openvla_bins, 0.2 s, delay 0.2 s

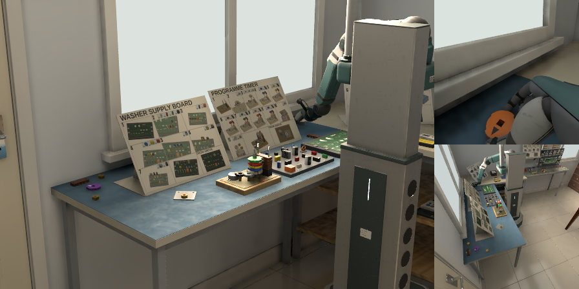R 339 -91 3001, -71 57 42, 30 -29 91, 33, tips 15 12 125, 15 77 125, 6 44 75. Base. Camera 1625, -1 -95 -31

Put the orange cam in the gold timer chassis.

127 127 128 125 127 117 47 128 129 128 128 127 128 128 128 127 128 128 128
